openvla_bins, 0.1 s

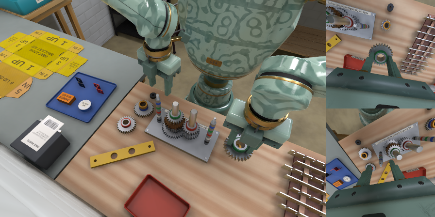R -9 -66 576, 3 59 81, 77 51 -39, 50. L 185 84 458, 2 58 81, 87 38 -30, 36. Base. Camera 625, -2 -59 -81

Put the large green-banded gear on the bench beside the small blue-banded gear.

138 135 125 128 122 119 116 129 138 140 128 128 128 60 128 128 128
